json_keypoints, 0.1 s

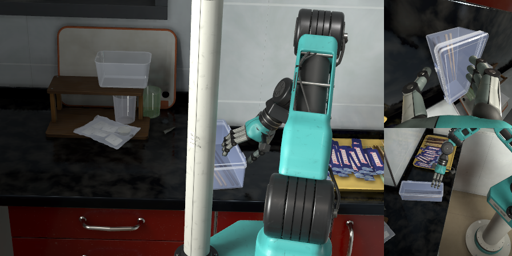R 361 421 84, -24 48 -84, -72 50 49, 68, tips 0 -40 125, 19 44 125, 0 43 126, -19 42 126. Camera -815 -529 924, 64 62 -45, 70 -71 3
{"arm": {"points": [389.7, 363.1, 185.3, 392.5, 399.3, 62.8, 329.7, 443.1, 105.7], "thumb": [0.0, -40.1, 125.1], "index": [19.3, 44.1, 125.3], "middle": [0.0, 42.5, 126.1], "ring": [-19.3, 41.7, 126.2]}}

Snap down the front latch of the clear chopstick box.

{"arm": {"points": [391.0, 361.7, 213.9, 411.8, 386.4, 82.3, 319.7, 450.1, 139.9], "thumb": [0.0, -61.8, 123.0], "index": [19.3, 60.1, 123.3], "middle": [0.0, 62.2, 123.6], "ring": [-19.3, 61.5, 123.5]}}
